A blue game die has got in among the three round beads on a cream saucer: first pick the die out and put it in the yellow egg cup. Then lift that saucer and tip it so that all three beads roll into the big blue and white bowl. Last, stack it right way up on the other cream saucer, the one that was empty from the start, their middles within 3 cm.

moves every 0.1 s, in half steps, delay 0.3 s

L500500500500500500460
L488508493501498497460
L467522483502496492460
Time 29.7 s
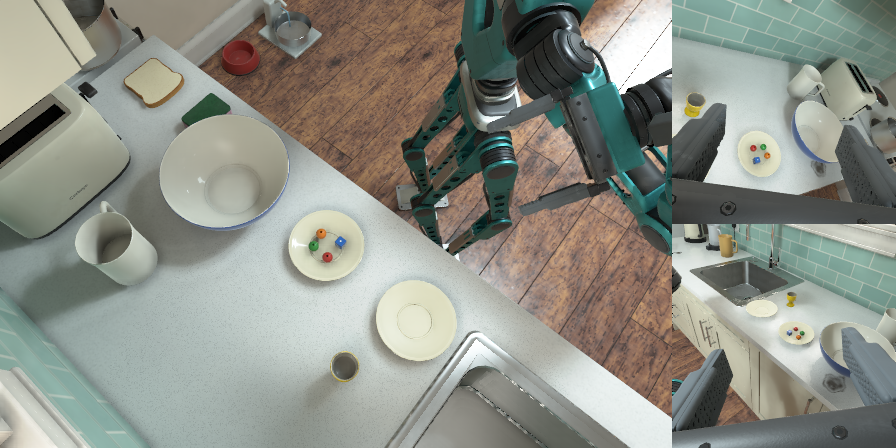C567 R510629453505528404404474488094e523679536 L553626319411540478462462585094e634669321

L438538476500494486460
L414552473499490481460
L401564478501488480462e462454468
L396572485503488479500e445452462
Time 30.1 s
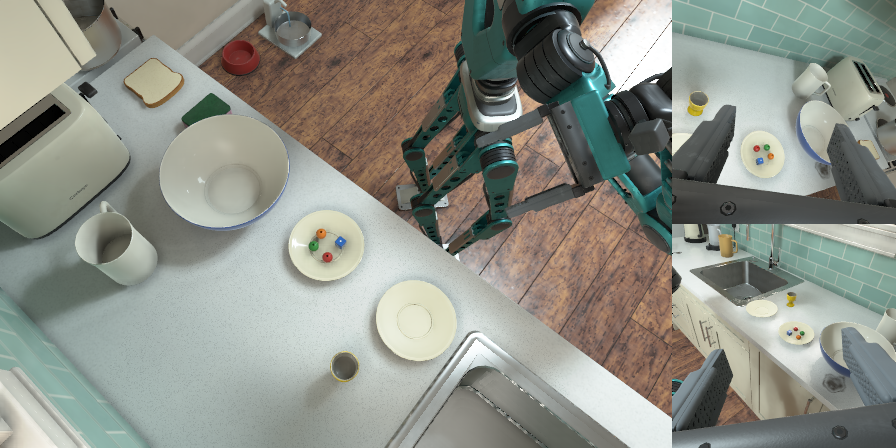C567 R511629453505528404404474488094e523679536 L546630316414546476458464583070e633666320

L400580498503490479500e434456463
L406586508501490480500
L415592521501488480500
L423598533500488478500
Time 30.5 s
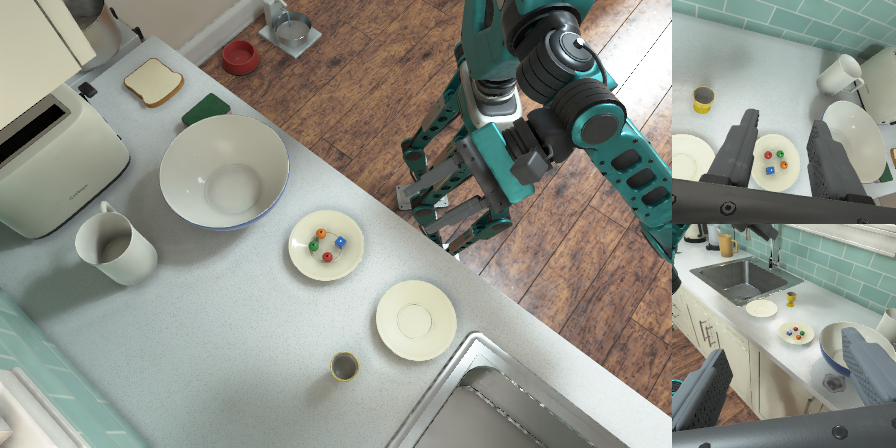C567 R510629453505528404404474488094e523679536 L524646313425559471446471579034e622656312

L436604541502488477500
L449610546502488477500
L467614551502486477500
L484616554500486476500
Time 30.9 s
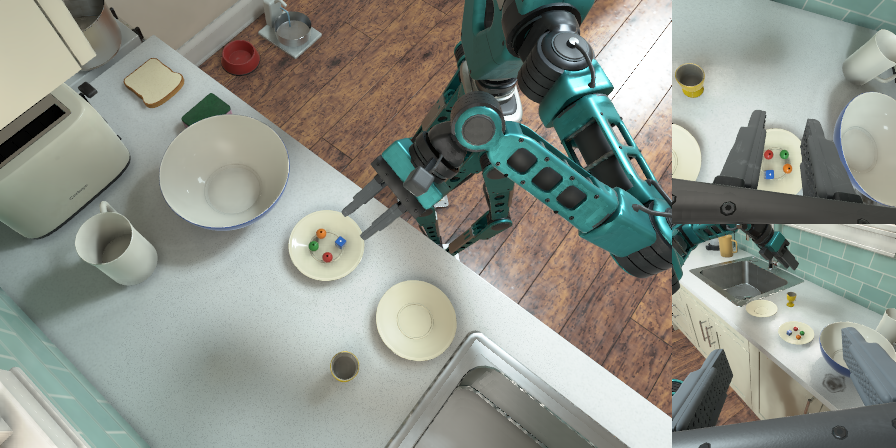C567 R510629453505528404404474488094e523679536 L507667319439571465435480574032e603650306

L505612554500488476500
L524606554502490477500
L533586545502490482500e459516504
L531562532501492487500e473510503
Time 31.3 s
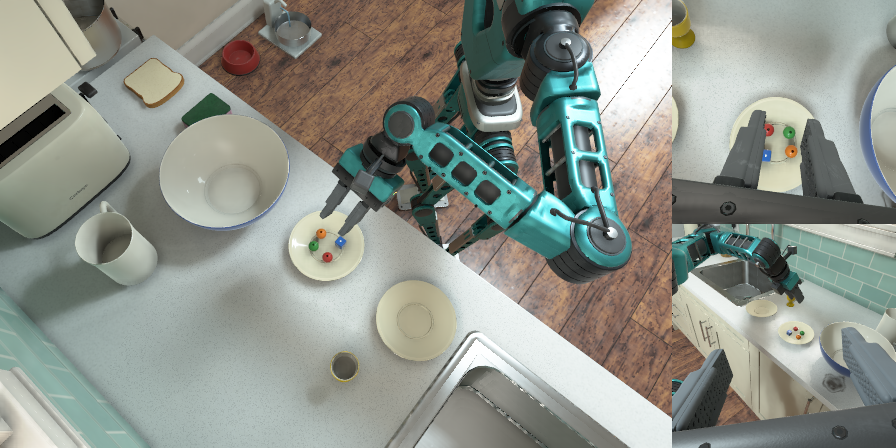C567 R510629453505528404404474488094e523679536 L503692331456581460426493567032e583653305

L519534518e487502502
L509512506501500497500e497502502
hold
L500500500
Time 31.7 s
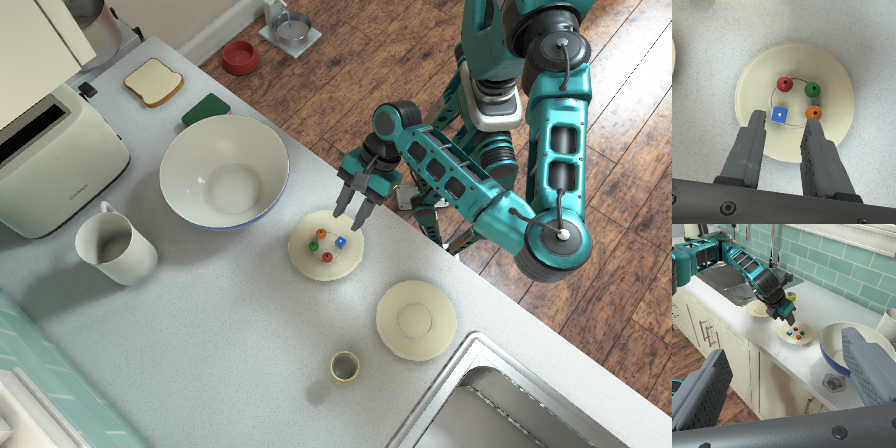C567 R510629453505528404404474488094e523679536 L509707338467585458422500562032e576656306

hold
L497510495
L491526487
L487538480500502500500
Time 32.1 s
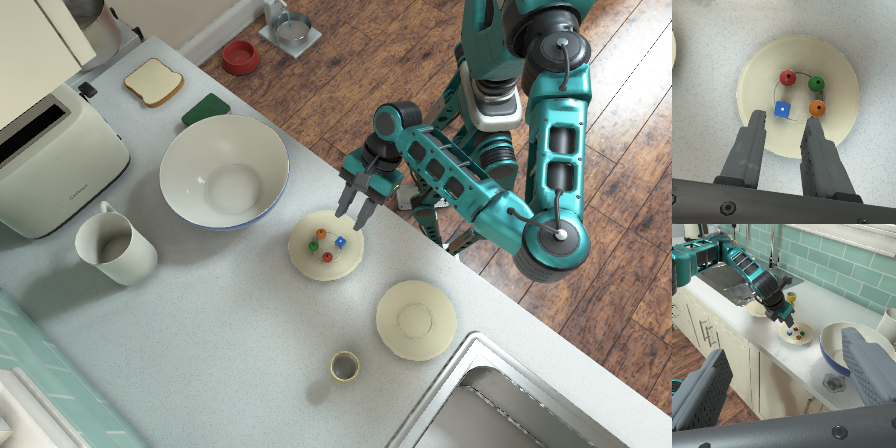C567 R510629453505528404404474488094e523679536 L509707338467585459422500563032e576656306

L484544480
L485540481500502500500
L487532485
L491526487
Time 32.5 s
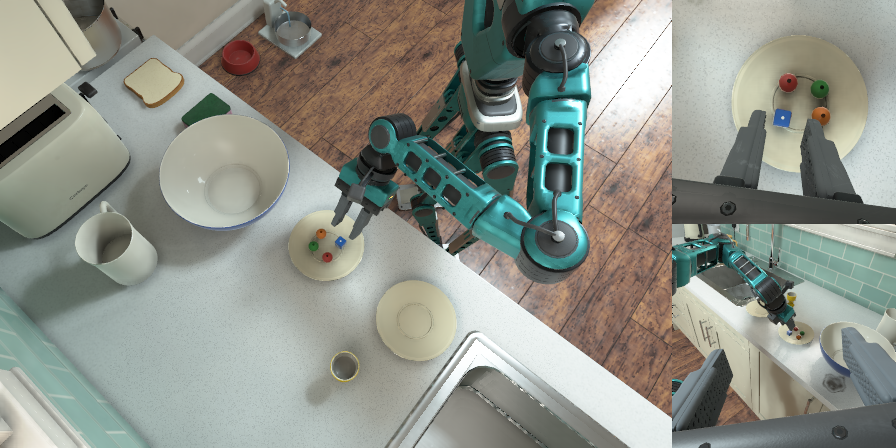C567 R510629453505528404404474488094e523679536 L507714335467585459422500563032e577657306

L492522488
L494516494
hold
L500500500
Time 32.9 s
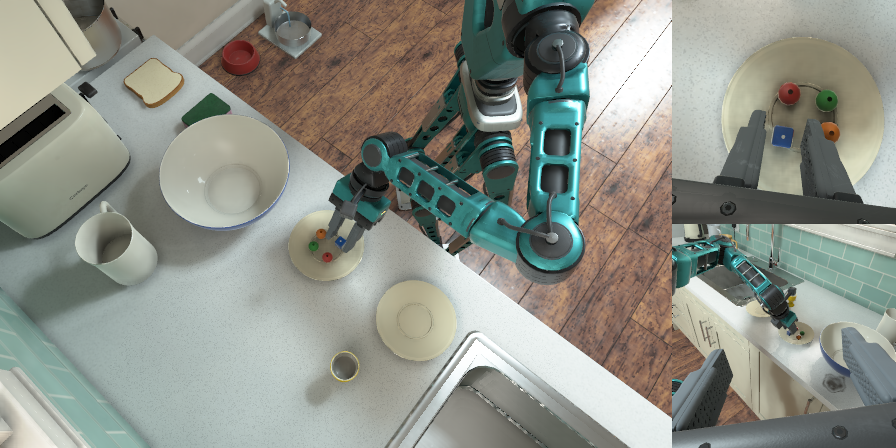C567 R510629453505528404404474488094e523679536 L504720331467585459423500564032e577659306

L500498500500500500478
hold
hold
L500500500
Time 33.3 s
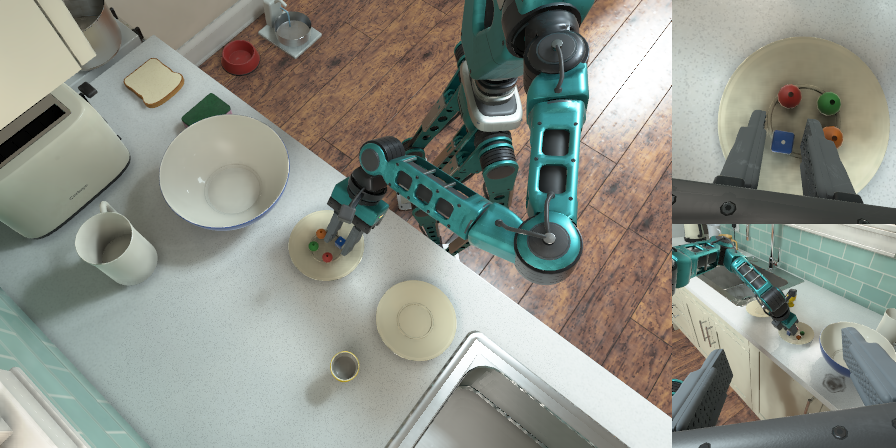C567 R510629453505528404404474488094e523679536 L504721331467585459423500564031e577659306

hold
hold
L500500500500500500492
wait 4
L500476500
L501452497
L503436476
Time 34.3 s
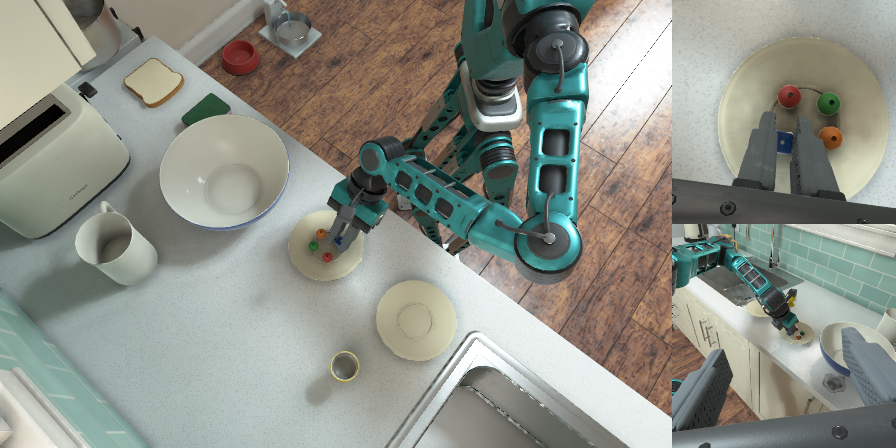C567 R510629453505528404404474488094e523679536 L504721331467585459423500564017e576659306

L505432451498498501500
L509444427
L510460411497498502500
L512470403
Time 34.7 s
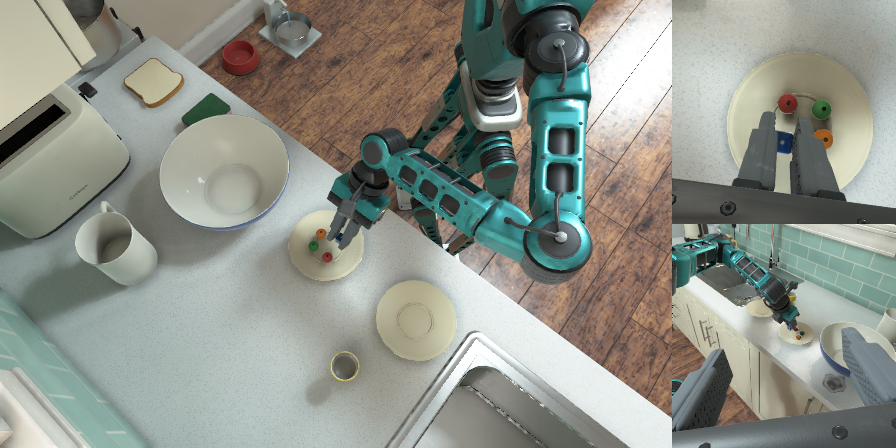C567 R510629453505528404404474488094e523679536 L504710328466585459423500564017e582655305

L511476401497498502500
L512482400495498503500
L512488400
L511490401498498504500
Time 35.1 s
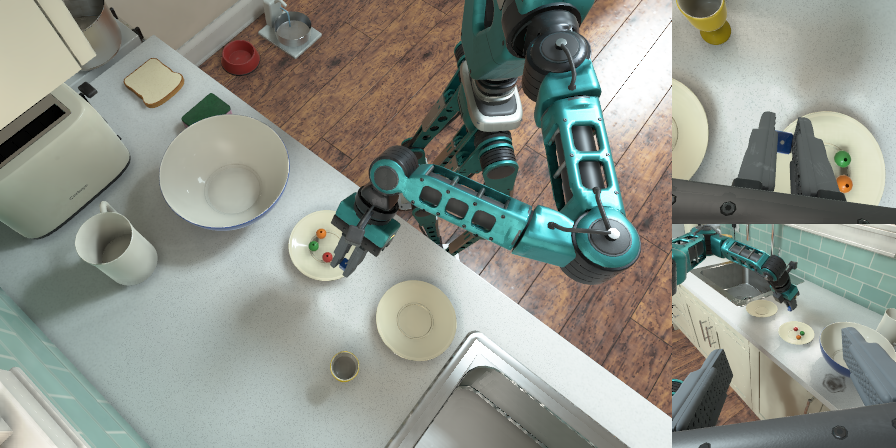C567 R510629453505528404404474488094e523679536 L506702308466584457422500563017e595651305

L510492407498498504500e524500500
L509496424497498502500
L508498447
L504498473
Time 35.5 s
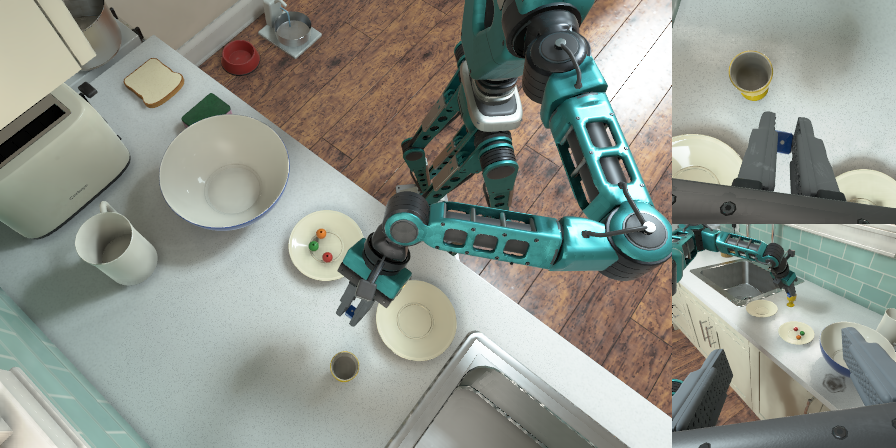C567 R510629453505528404404474488094e523679536 L509699286465582455421500561017e602650306

L500498493
hold
hold
hold
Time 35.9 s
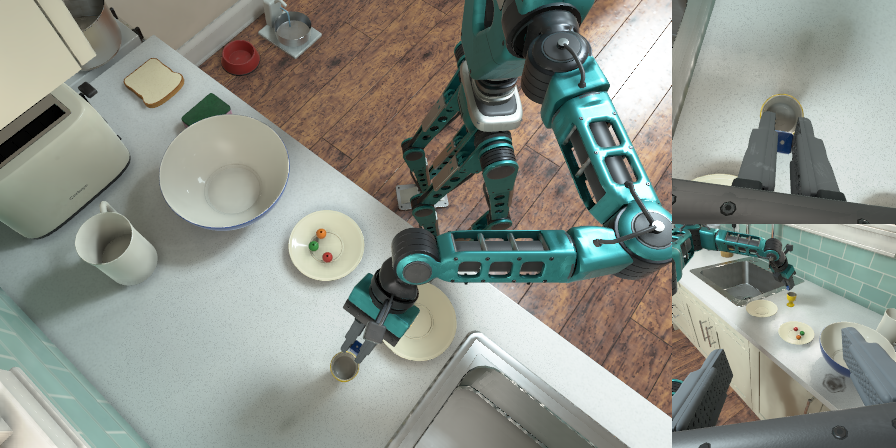C567 R510629453505528404404474488094e523679536 L510698277464581454421500561017e603650306

L492512488
L483524478
L479532473
L480532475
L487528485
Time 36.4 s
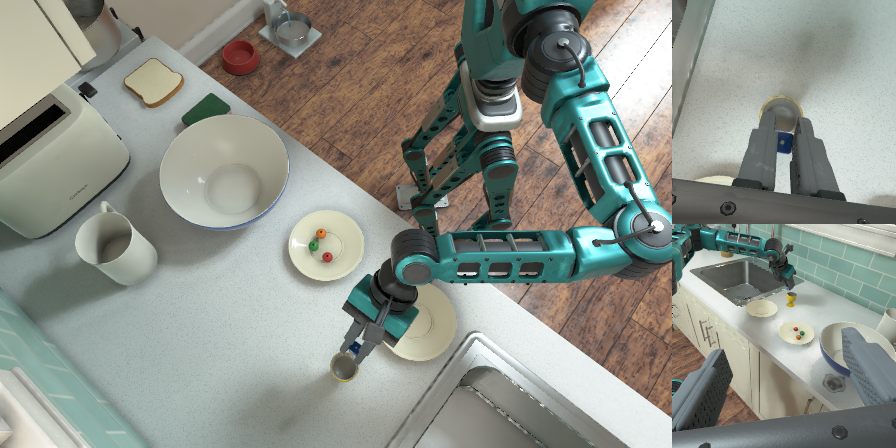C567 R511629453505528404404474488094e523679536 L509700275464581454421500561017e601650306

L495524496
L500516500
L500508500500500500510
L500504500500500500505
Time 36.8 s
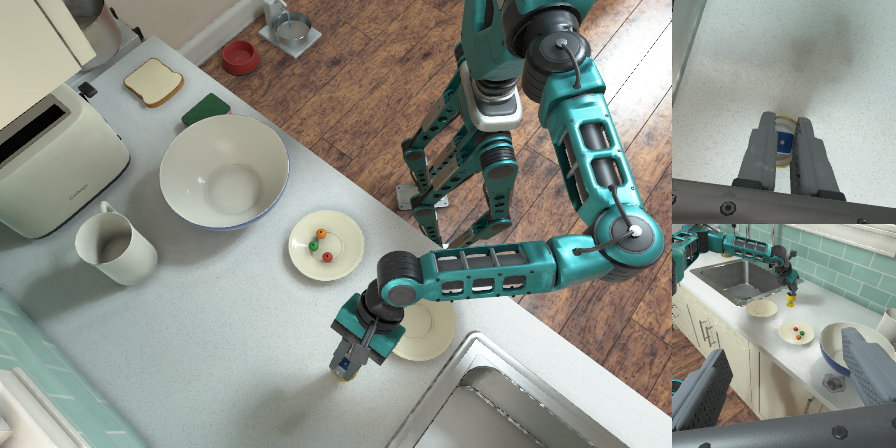C567 R510629453505528404404474488094e523679536 L505707271465581454421500561017e597651305

hold
hold
hold
hold
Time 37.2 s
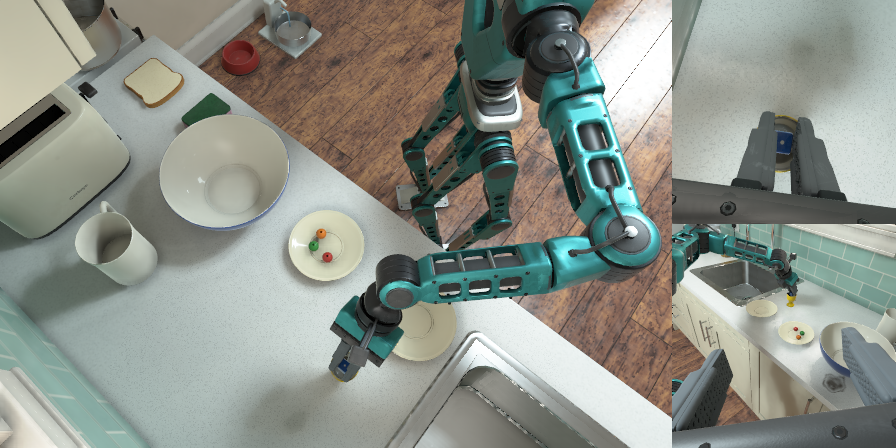C567 R510629453505528404404474488094e523679536 L505709271464581454421500561026e597651305

hold
hold
hold
hold
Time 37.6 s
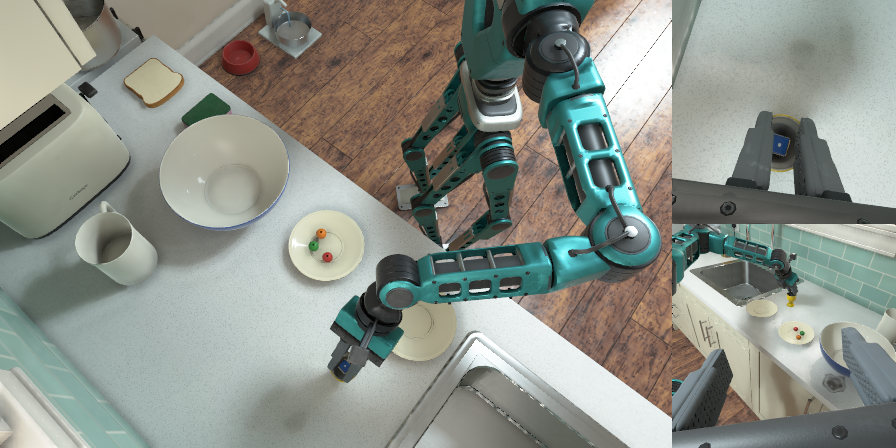C567 R510629453505528404404474488094e523679536 L505709271464581454421500561022e597651305

L500474500
L505452504501498504500
L525456519506494523500
L546474539515488540500
L551502565525488548500e608488528
L548526589534490547500
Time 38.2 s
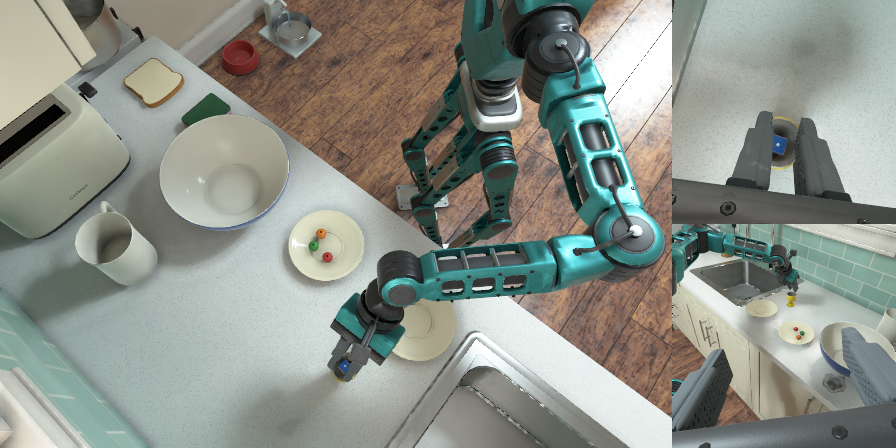C567 R510629453505528404404474488094e523679536 L506702272462580454420496560022e603650306

L539540604542492544500
L533542613547494541500
L525538620550496539500
L521534624552498535500
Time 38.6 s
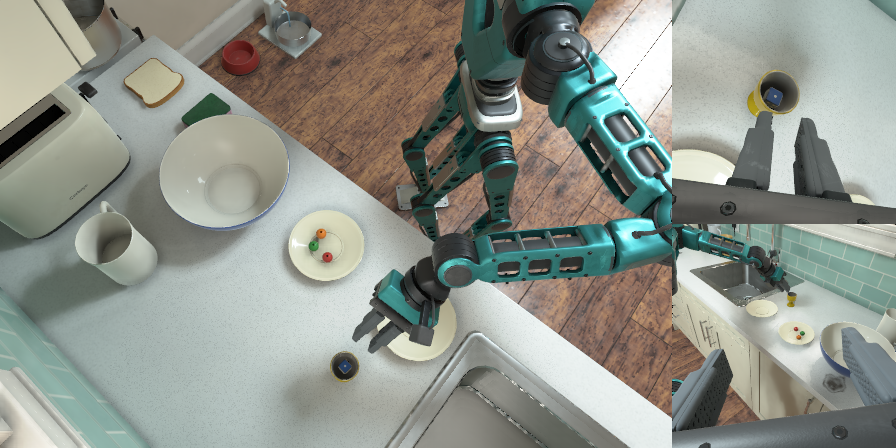C567 R510629453505528404404474488094e523679536 L517704287439571465423458548022e624648313

L514528621550498531500
L510522611548500528500
L507514589539502522500
L504508560527502515500
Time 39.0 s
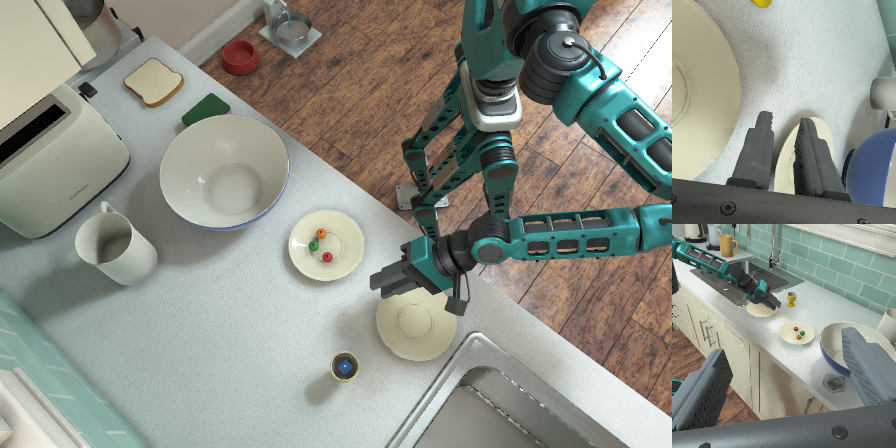C567 R510629453505528404404474488094e523679536 L522712314421560488439424523022e637656321

L501504531
L501504509504500502500
hold
hold
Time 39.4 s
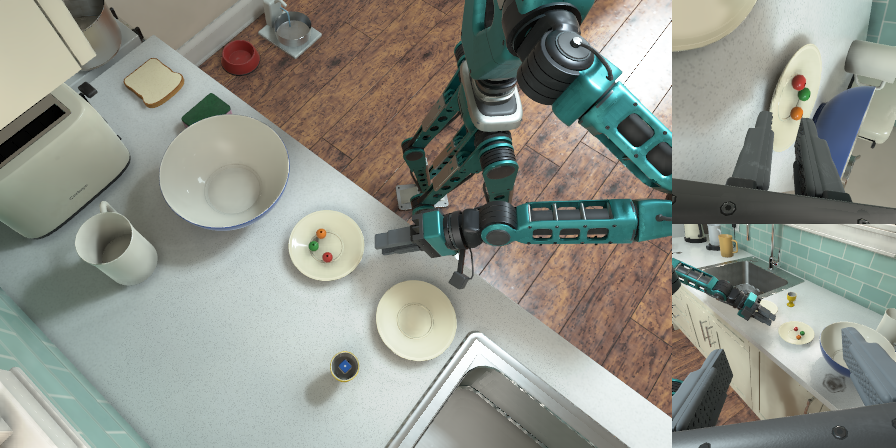C567 R510629453505528404404474488094e523679536 L524714331412548502452412502022e641664326

hold
hold
L486516500
L471532500
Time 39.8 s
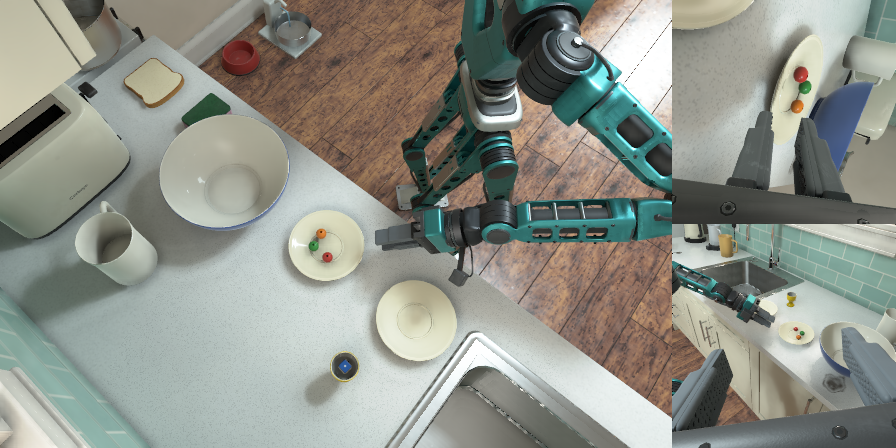C567 R510629453505528404404474488094e523679536 L524715331412548503452412501022e642665327

L461532500
L460526501
L462514501
L468504500e470516484
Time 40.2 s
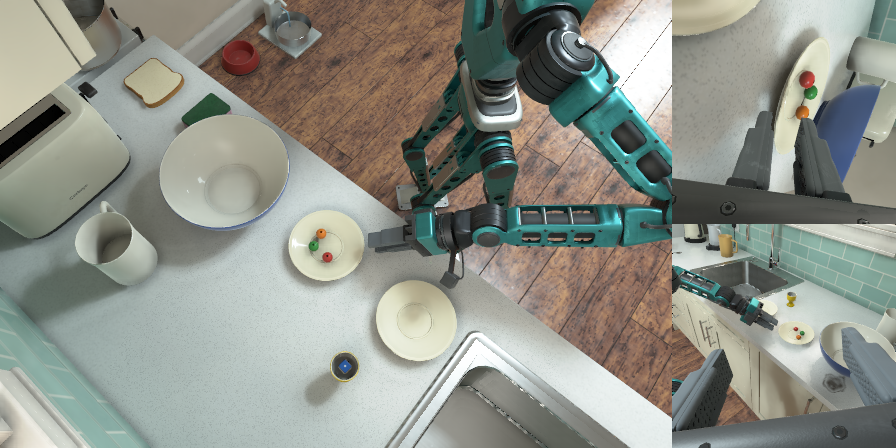C567 R510629453505528404404474488094e523679536 L518720331412548503452412501022e637673325

L478500500e478498481
Le484486484
L496500501
L498498501
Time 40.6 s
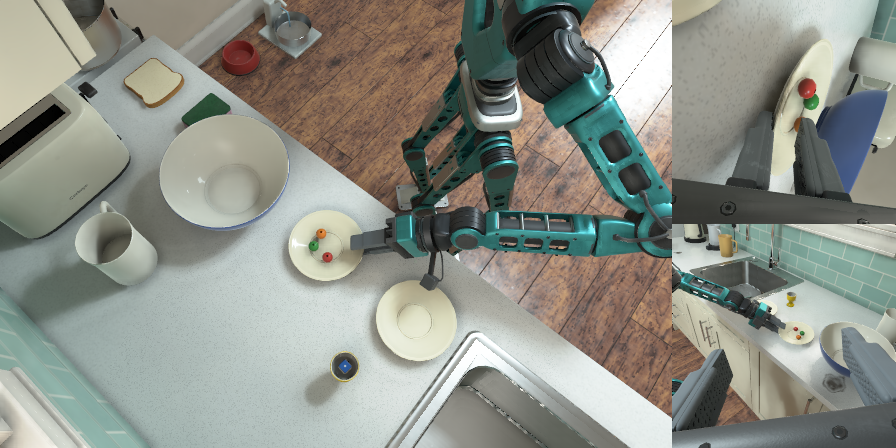C567 R510629453505528404404474488094e523679536 L511722331412548503452412501022e631677322

hold
L500500500500500500478
hold
hold
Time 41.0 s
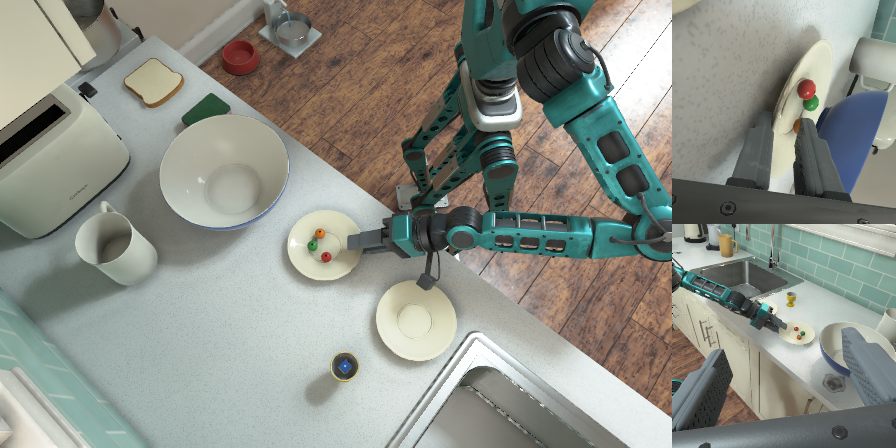C567 R510629453505528404404474488094e523679536 L511722331412548503452412501022e630676321

hold
hold
hold
hold
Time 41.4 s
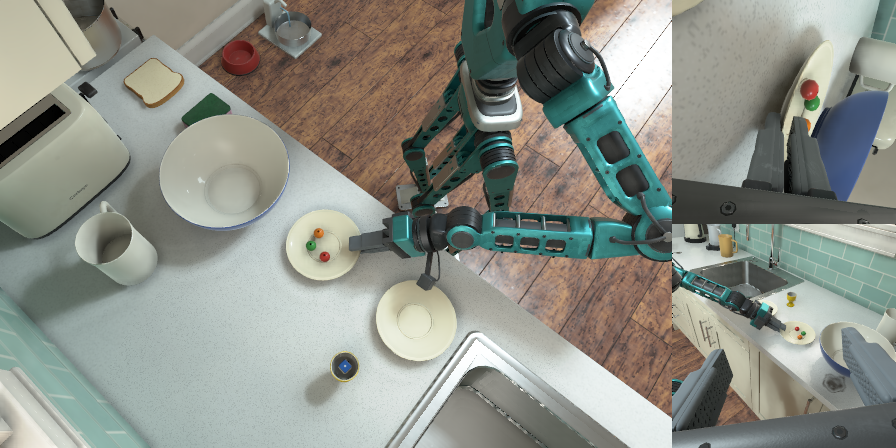C567 R510629453505528404404474488094e523679536 L511722331412548503452412501003e630676321

hold
L503480501501502504500
L503456501499502510500
L496428498501508512500
L489410498501514509500
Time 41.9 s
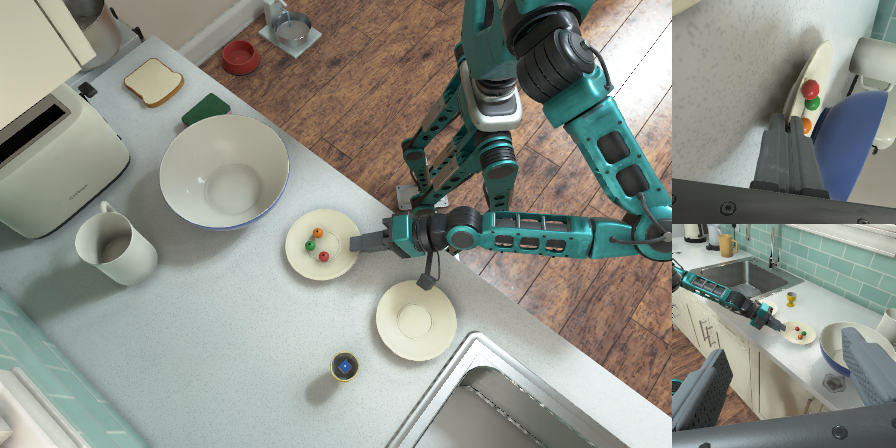C567 R510629453505528404404474488094e523679536 L511721331412548503452412501002e630675321

L482418502500514507500
L481432503500512507500
Re499500498 L482438502499512506500e477430484
L467442508498516504500e458430480
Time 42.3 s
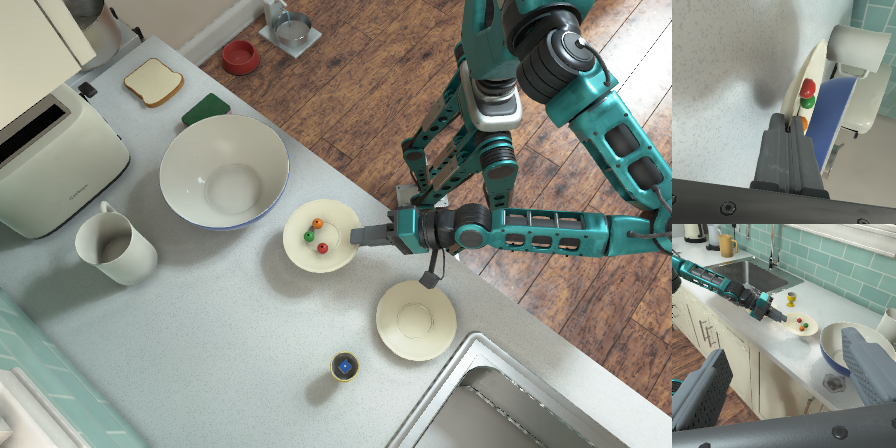C567 R510629452505528404404474488094e524679536 L510706331410543510458410504002e629660316

L440446519494518506500e435448471
L415458528493518507500e413488467
L404478533493518507500e406524467
L401494533492516506500
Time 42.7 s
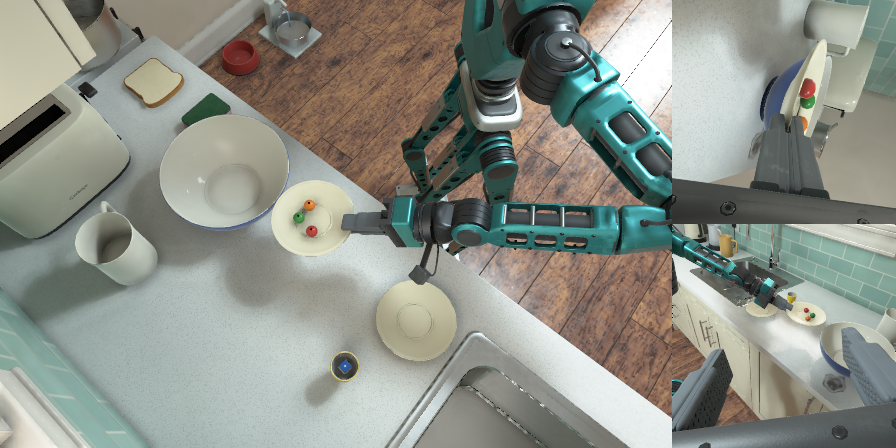C567 R511629453505528404404474488094e523679536 L503693333410540519461408510002e619646311

L400502534490516507500
L399502536490514507500
L401502535492514506500
L411500529492512506500
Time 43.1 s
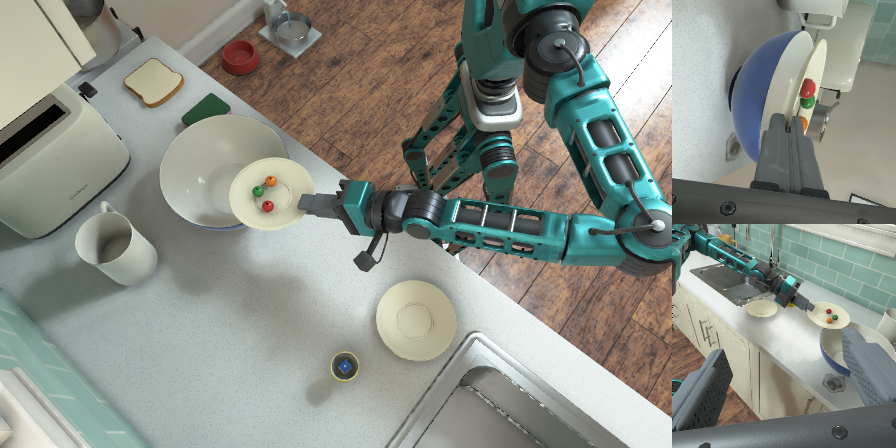C567 R510629452505528404404474488094e523679536 L483690341412539529466408521002e597652305

L432500521493510504500
L457500512495506503500
L482498502
hold
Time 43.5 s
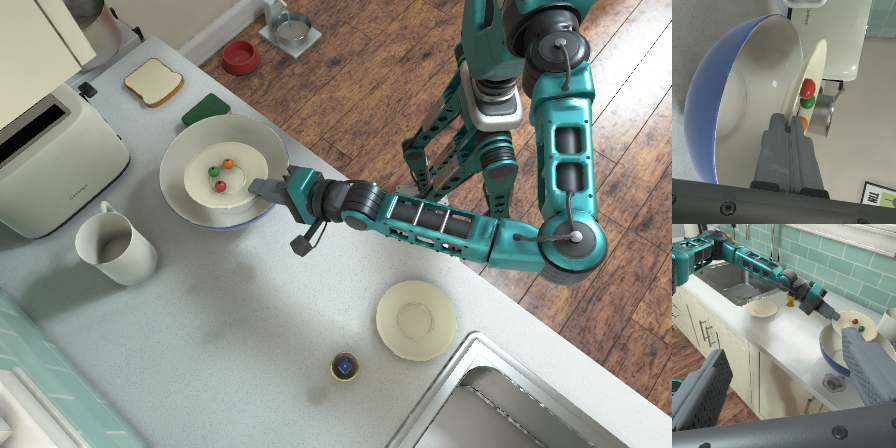C567 R510629453505528404404474488094e523679536 L462691348415538535472409530002e577657306

hold
hold
L500498500
L500498500499502503500
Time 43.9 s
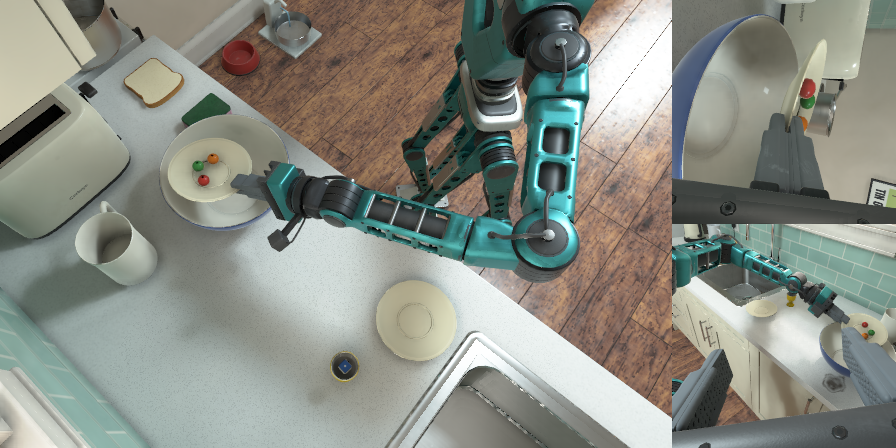C567 R510629453505528404404474488094e524679536 L459691349415538536473409531002e574657307

L499498498489506505500
L498500497478508507500
L497500495472512509500
L496498493469514511500
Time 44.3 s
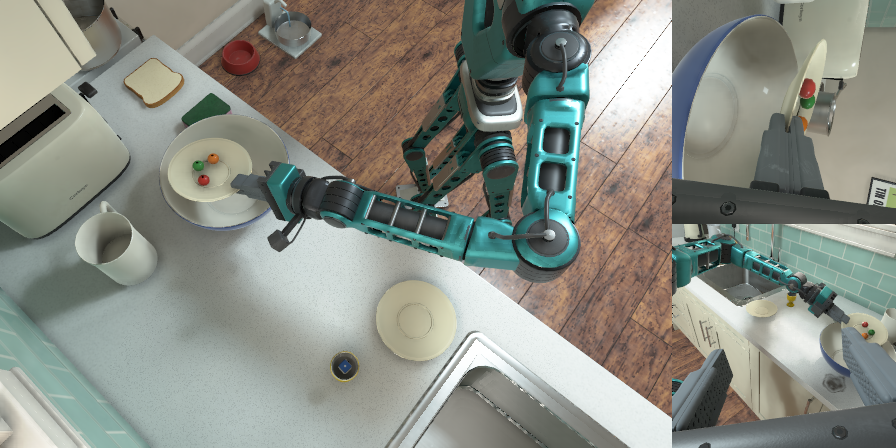C567 R510629453505528404404474488094e523679536 L459691349415538537475410535002e574657307

L496498493467514512500
L495498496467516512500
L495498496467516512500
L497500495468516510500
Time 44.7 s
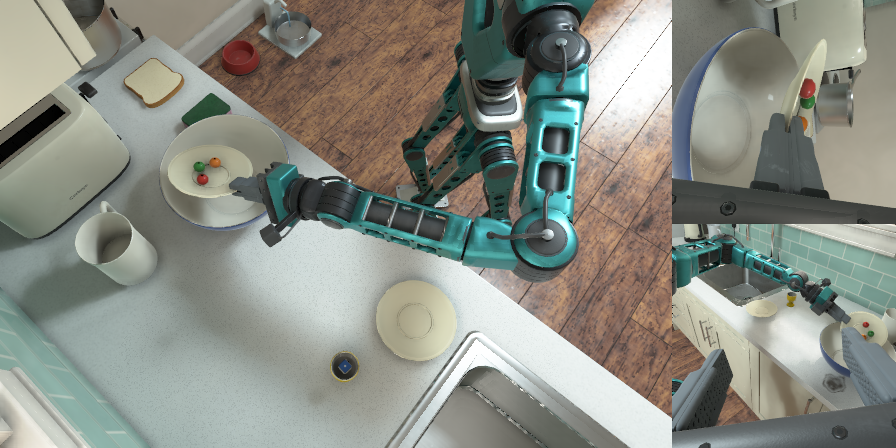C567 R510629453505528404404474488094e523679536 L458691348416541536485419557002e573657307

L497500495468516510500
L495498496468516510500
L495498496468516510500
L496496498468518510500
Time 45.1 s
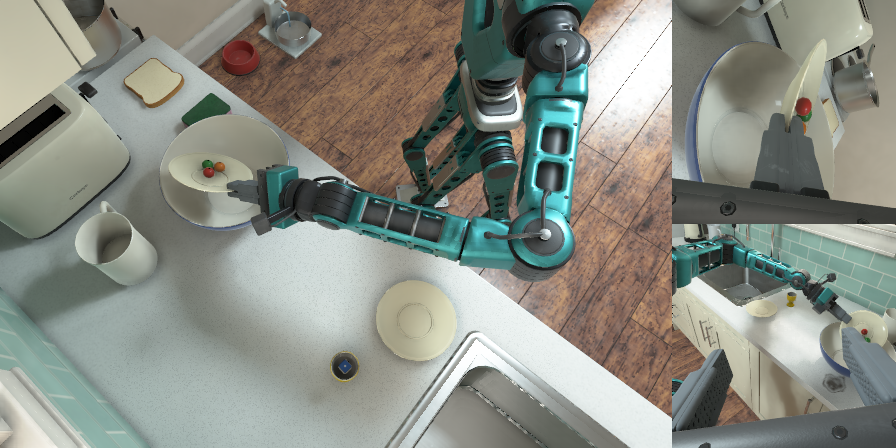C567 R510629453505528404404474488094e523679536 L457691347417544536499436577002e572657307

L494496499468518510500
L494498499468516510500
L494498499468518510500
L494496499468518510500
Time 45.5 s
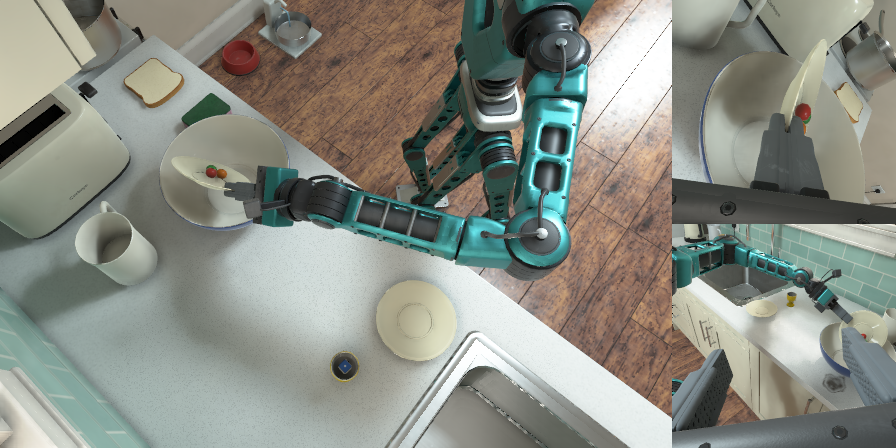C567 R510629453505528404404474488094e523679536 L455691346419547535514457589002e571658308

L494496499469518511500
L496496501470518508500
L497498499473518506500
L497496499477516508500
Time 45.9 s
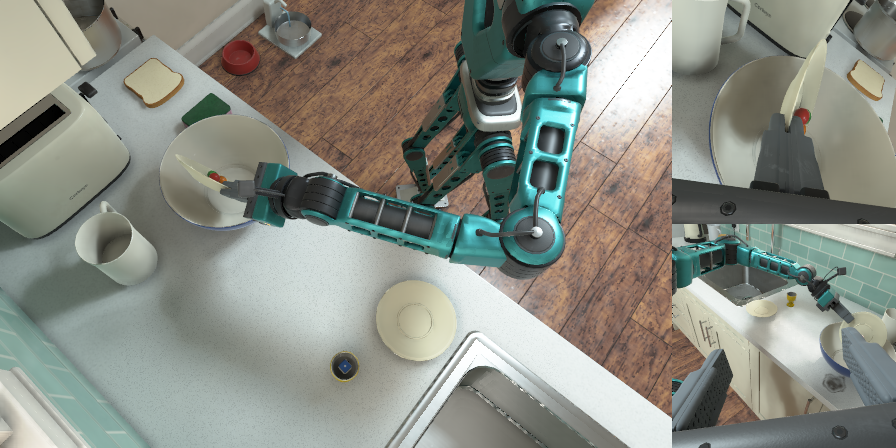C567 R510629453505528404404474488094e523679536 L454691346420550534529482594002e569658308

L497498499486508504500
hold
hold
L502498499501500502500
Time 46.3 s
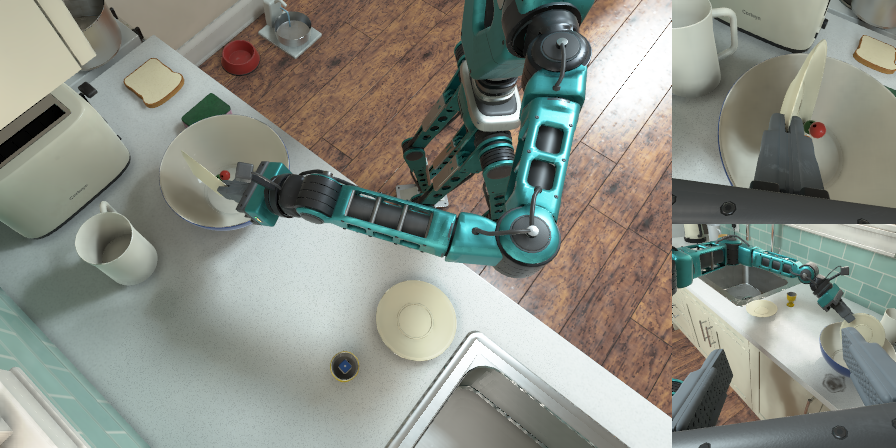C567 R510629453505528404404474488094e524679536 L453690346422553533539499592002e567657308

hold
hold
hold
hold
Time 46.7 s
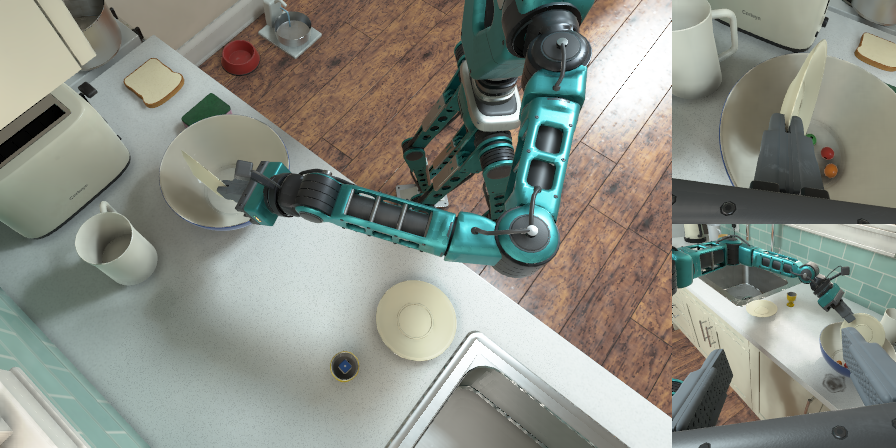C567 R510629453505528404404474488094e524679536 L453690346422553533539500592002e567657308

L508486497512494497500
L516472492523486492500
L524460489531480489500
L530456487537478487500
